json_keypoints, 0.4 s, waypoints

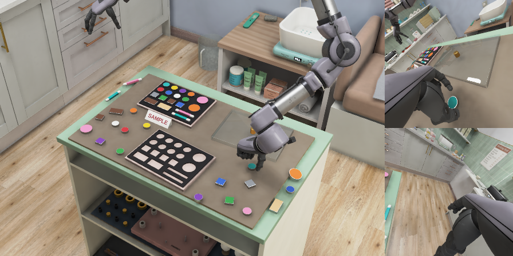R 544 -328 210, 0 0 -100, 100 0 0, 96, tips 15 -12 123, 26 105 124, 5 106 125, -16 106 122, -40 102 103. L 176 398 36, 0 0 -100, -18 98 0, 26, tips 15 -18 125, 23 -75 125, 5 -43 74, -11 -40 66, -27 -38 60. Base. Camera 725 1492 1222, -22 -73 -65, -96 29 0
{"right": {"points": [544.0, -327.6, 330.3, 486.0, -327.7, 210.3, 602.0, -327.7, 210.3], "thumb": [15.0, -12.1, 123.1], "index": [25.9, 105.4, 124.4], "middle": [5.0, 106.3, 125.3], "ring": [-16.1, 106.2, 121.7], "little": [-39.7, 102.0, 103.2]}, "left": {"points": [175.3, 397.9, 156.4, 171.5, 420.4, 36.4, 179.6, 375.3, 36.4], "thumb": [14.9, -18.1, 124.7], "index": [23.0, -74.6, 125.4], "middle": [5.0, -43.4, 74.3], "ring": [-11.3, -40.3, 66.1], "little": [-27.1, -37.9, 59.6]}, "base": [0.0, 0.0, 0.000]}

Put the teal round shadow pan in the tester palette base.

{"right": {"points": [544.1, -327.3, 330.3, 486.1, -327.4, 210.3, 602.1, -327.4, 210.3]}, "left": {"points": [176.5, 398.3, 139.5, 172.7, 421.0, 19.5, 180.8, 375.9, 19.5], "thumb": [14.8, -18.2, 124.7], "index": [23.1, -74.6, 125.4], "middle": [5.0, -43.5, 73.7], "ring": [-11.3, -40.0, 66.6], "little": [-27.1, -37.9, 58.9]}, "base": [0.1, 0.1, 0.000]}
